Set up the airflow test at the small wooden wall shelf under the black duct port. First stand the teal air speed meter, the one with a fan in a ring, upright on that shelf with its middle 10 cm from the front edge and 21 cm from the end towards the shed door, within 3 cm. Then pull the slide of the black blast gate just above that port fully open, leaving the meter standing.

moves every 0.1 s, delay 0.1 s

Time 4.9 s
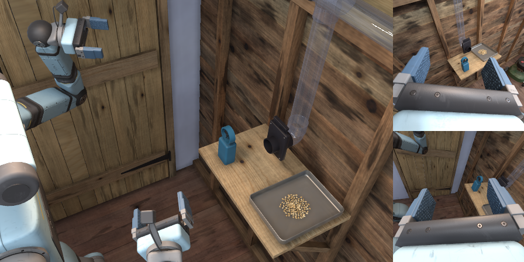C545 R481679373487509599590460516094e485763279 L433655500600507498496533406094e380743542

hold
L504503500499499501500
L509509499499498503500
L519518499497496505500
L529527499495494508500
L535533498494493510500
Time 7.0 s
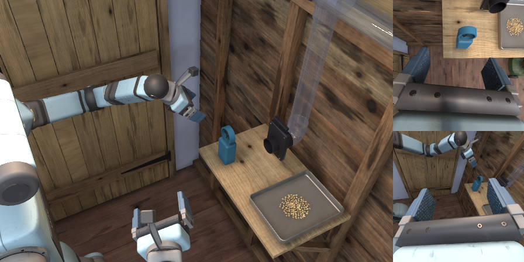C545 R481679373487510599590460516094e485763279 L502720496565571526534503406094e401741533

L536534497493492510500e525491486
L535532498494492510500e525490485
L528526498495494508500
L519517498496496505500
L510509499498498503500
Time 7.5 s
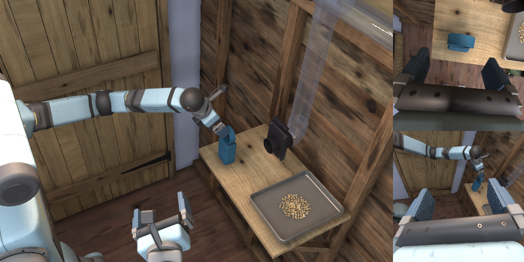C545 R481679373487510599590460516094e485763279 L520738495548584526547500412094e414738525

hold
hold
L500499500
hold
L502503501
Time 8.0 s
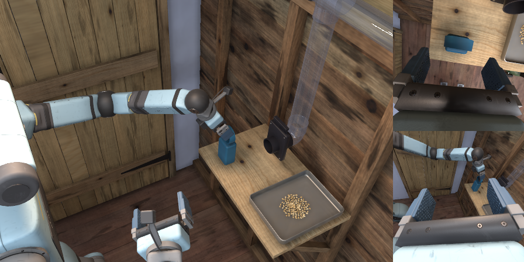C545 R481679373487510599590460516094e485763279 L521739495546585525548500412094e417738522

L504507502
L508515504
L512523507500501500500
L514526507
L513524507
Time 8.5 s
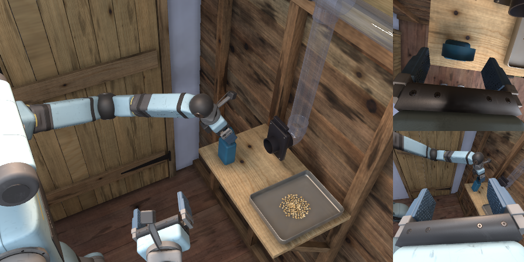C545 R481679373487510599590460516094e485763279 L526747497546585525547500412094e417740521

L510518505500501499500
L506512503
L503507502
hold
hold
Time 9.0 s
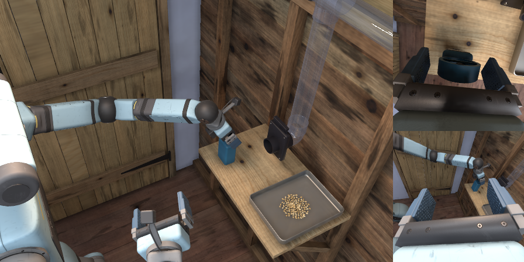C545 R481679373487510599590460516094e485763279 L530755499547585524546500411094e417742520

L500500499500500500460
L500500500500500500460
L500500500500500500460
L500500500500500500467
hold
hold
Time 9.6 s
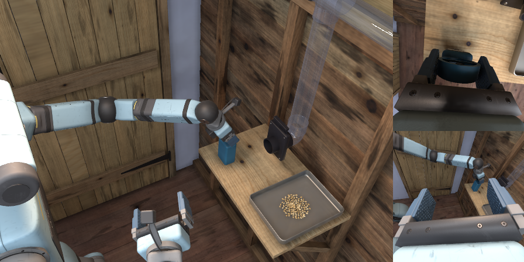C545 R481679373487510599590460516094e485763279 L530755499547585524546500411064e417742520

L500499500
L499496500
L498491499
L498489499
L498490499
L499493499
hold
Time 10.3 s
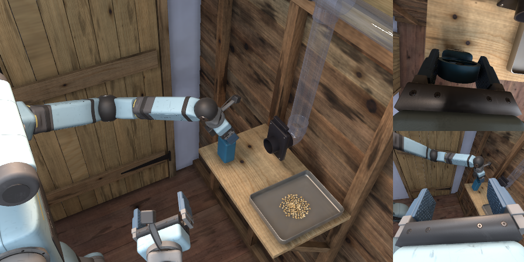C545 R481679373487510599590460516094e485763279 L529751499547585524546500411064e417741520

hold
L500500499
L505500495
L511499488
L521499478
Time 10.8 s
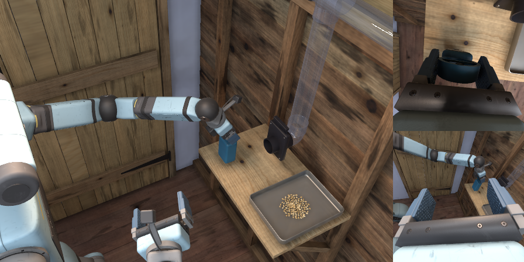C545 R481679373487510599590460516094e485763279 L531751497547585524546500411064e418740519

L529499470500499500500
L533499465
L533500465
L525504473e522484476
L516508483e513488486
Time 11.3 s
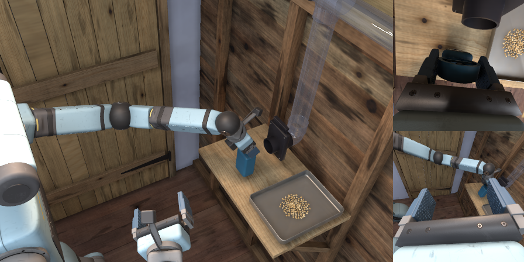C545 R481679373487510599590460516094e485763279 L547751481546585525547500412064e433735504

L507509493
L502508498
hold
hold
hold
hold
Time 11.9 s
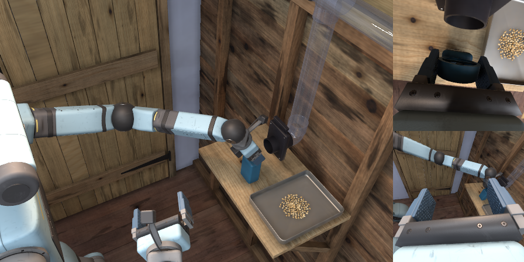C545 R481679373487510599590460516094e485763279 L550755478547585525547500412064e436733500

L500501500500500500516
hold
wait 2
L500499500
L501492500500500499500
L503482501501500497508
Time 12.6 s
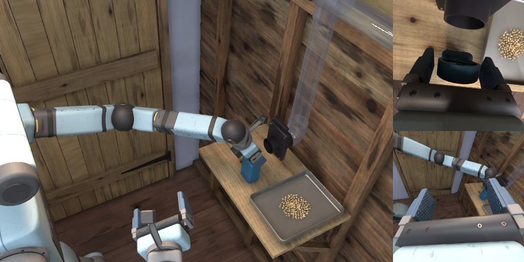C545 R481679373487510599590460516094e485763279 L550755478547585525547500412080e436733500

L505469503503500495500
L508458505504500493506
L514452508505500491500e506469506
L521456511505500490500e507466503
L530467516505500490500
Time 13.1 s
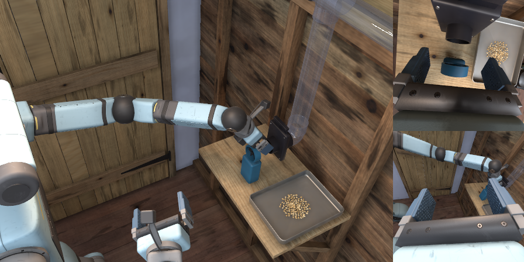C545 R481679373487510599590460516094e485763279 L556734481557576530547500412094e439719502

L535481518505500491500e512477486
L531493516503500494500e512479485
L523500512501500497500e510485485
L517503509
L512505506500500499500
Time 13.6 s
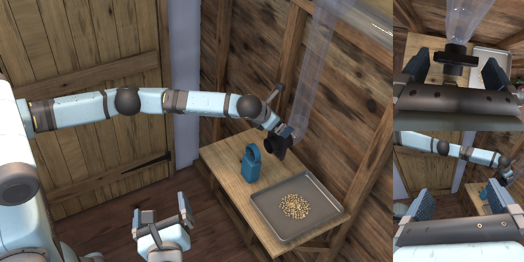C545 R481679373487510599590460516094e485763279 L570727488565568535547500412094e444711496

L506505504
hold
hold
L500500500500500500467
hold
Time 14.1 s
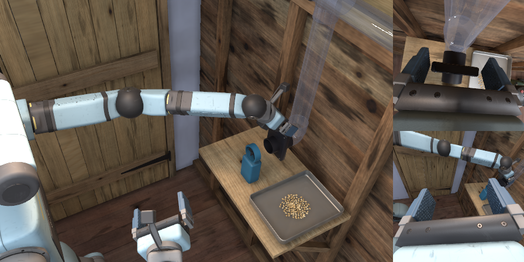C545 R481679373487510599590460516094e485763279 L573728490566567535547500412094e445710492

hold
hold
hold
hold
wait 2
L500493499
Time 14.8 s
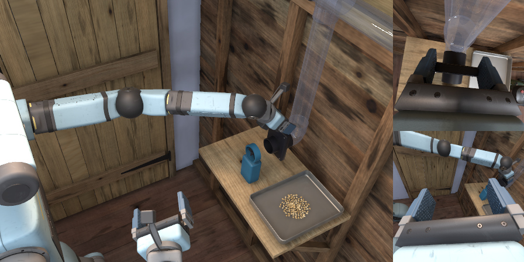C545 R481679373487510599590460516094e485763279 L574728490565567535547500412072e446710492

L500484499
L500474499
L500469499
L500472499
L500478499
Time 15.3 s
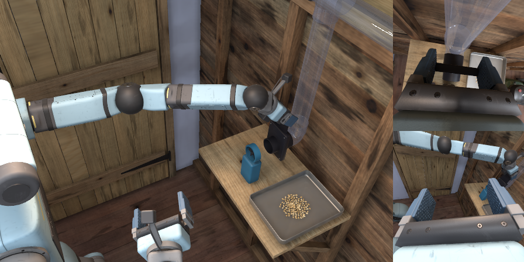C545 R481679373487510599590460516094e485763279 L574718490565567535547500412072e446705491

L500484499
L500488499
L500492499
hold
hold
hold
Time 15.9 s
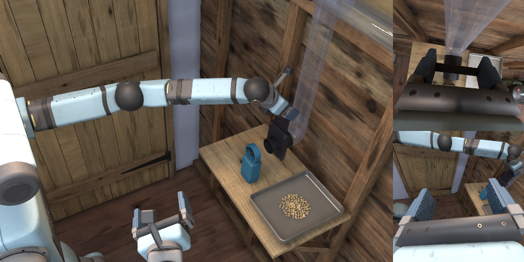C545 R481679373487510599590460516094e485763279 L574713490565568535547500412072e447701491

L499499499500500500500
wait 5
L499499500
hold
L499499500500500500522
hold
hold
L500500500
L499500499
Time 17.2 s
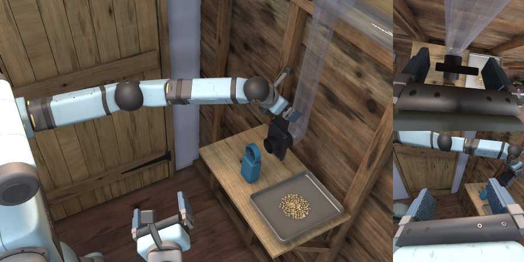C545 R481679373487510599590460516094e485763279 L573712490565568535547500412094e446701491

L493496496500500499500
L484491492
L471487488500502501500
L459486484499504504500
L453487484498505506500
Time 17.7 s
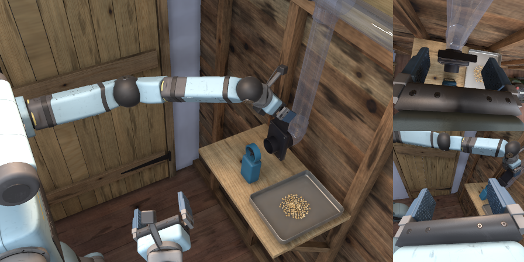C545 R481679373487509599590460516094e485763279 L566709487566567534546500411094e443702499

L451489485497507507500
L451490485496507508500
L454490487497507508500
L466492490498505506500
L479495493498503504500
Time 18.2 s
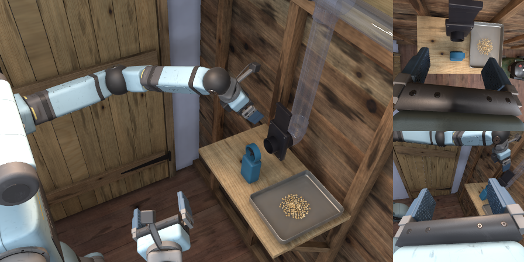C545 R481679373487509599590460516094e485763279 L540702478561576523535500406094e432704516

L491498497499502503500
hold
hold
L500500500
hold
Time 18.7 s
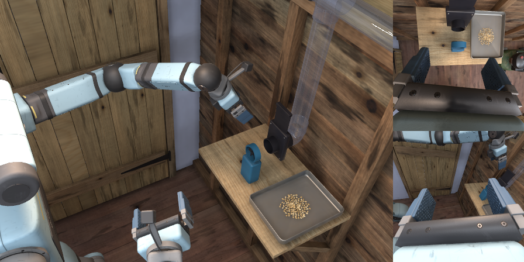C545 R481679373487510599590460516094e485763279 L534701476558579520532500405094e430704518

hold
hold
hold
hold
hold
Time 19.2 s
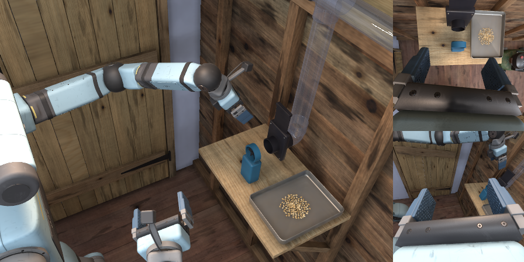C545 R481679373487510599590460516094e485763279 L534701476558579520532500405094e431704518

hold
hold
hold
hold
hold
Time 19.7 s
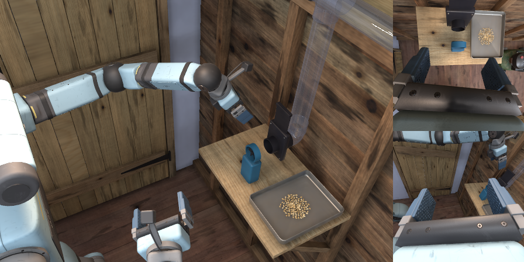C545 R481679373487510599590460516094e485763279 L534701476558579520532500405094e431704518

done
